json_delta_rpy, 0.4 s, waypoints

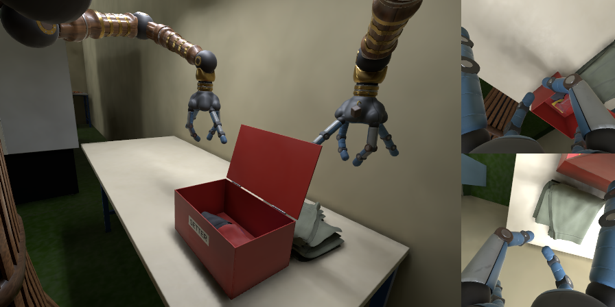R 767 -433 312, 1 0 -100, 51 86 0, 30, tips 0 -25 179, 146 0 158, 0 25 179, -145 0 158. L 570 65 291, 0 0 -100, 100 -8 0, 30, tips 0 25 179, 146 0 158, 0 -24 179, -146 0 158. Base. Camera 55 -698 496, 63 72 -28, 76 -64 6

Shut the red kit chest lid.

{"right": {"position": {"x": -19.3, "y": 2.1, "z": 6.1}, "rotation": {"roll": 0.1, "pitch": 0.1, "yaw": 0.0}, "index": {"index_x": 0.4, "index_y": 0.0, "index_z": -0.1}, "middle": {"middle_x": 0.0, "middle_y": 0.3, "middle_z": 0.2}, "ring": {"ring_x": -0.3, "ring_y": 0.0, "ring_z": -0.3}}, "left": {"position": {"x": 0.3, "y": 0.1, "z": -0.1}, "thumb": {"thumb_x": 0.0, "thumb_y": -0.1, "thumb_z": 0.0}, "index": {"index_x": -0.4, "index_y": 0.0, "index_z": -0.6}, "middle": {"middle_x": 0.0, "middle_y": -0.1, "middle_z": 0.0}, "ring": {"ring_x": 0.2, "ring_y": 0.0, "ring_z": -0.5}}}
